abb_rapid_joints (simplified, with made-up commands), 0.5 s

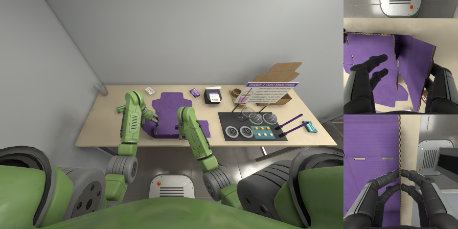R joints -21 -29 63 71 131 133 -28, 401 -72 60, -1 0 -100, -100 -1 1, 0, tips 18 -6 146, 18 6 145, -18 5 144, -18 -7 146. L joints -2 -20 65 65 136 140 43, 466 139 107, 0 -17 -99, -2 99 -17, 58, tips 18 37 147, 18 -37 147, -18 -37 147, -18 37 146. Torso joints 749. Base. Head 0 57. Camera 100 -1 783, 54 0 -84, 0 -100 0
T_ROB_R: MoveAbsJ [-21.4,-28.7,62.7,70.7,130.9,133.2,-28.5], v10, fine, tool0;
T_ROB_R: g_MoveTo 0.0;
T_ROB_R: Set_thumb [18.4,-6.3,146.0];
T_ROB_R: Set_index [18.4,5.6,144.7];
T_ROB_R: Set_middle [-18.4,5.0,144.3];
T_ROB_R: Set_ring [-18.4,-7.0,146.0];
T_ROB_L: MoveAbsJ [-2.4,-20.2,65.1,65.0,136.1,140.3,42.7], v10, fine, tool0;
T_ROB_L: g_MoveTo 57.8;
T_ROB_L: Set_thumb [18.4,37.0,146.8];
T_ROB_L: Set_index [18.4,-36.8,146.7];
T_ROB_L: Set_middle [-18.4,-37.5,146.5];
T_ROB_L: Set_ring [-18.4,37.1,146.5];
Set_torso [749.2];
Set_base [0.0,0.0,0.0];
Set_head [0.1,57.0];

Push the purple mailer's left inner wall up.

T_ROB_R: MoveAbsJ [-21.3,-27.6,60.6,71.0,131.2,133.3,-28.7], v20, fine, tool0;
T_ROB_R: Set_thumb [18.4,21.7,128.0];
T_ROB_R: Set_index [18.4,-31.4,118.6];
T_ROB_R: Set_middle [-18.4,-29.9,119.3];
T_ROB_R: Set_ring [-18.4,31.1,117.9];
T_ROB_L: MoveAbsJ [-9.5,-20.1,67.6,65.5,135.9,140.7,49.8], v150, fine, tool0;
T_ROB_L: g_MoveTo 56.6;
T_ROB_L: Set_thumb [18.4,35.1,146.8];
T_ROB_L: Set_index [18.4,-37.4,146.7];
T_ROB_L: Set_middle [-18.4,-37.2,146.5];
T_ROB_L: Set_ring [-18.4,36.5,146.4];
Set_base [0.0,-0.1,0.0];
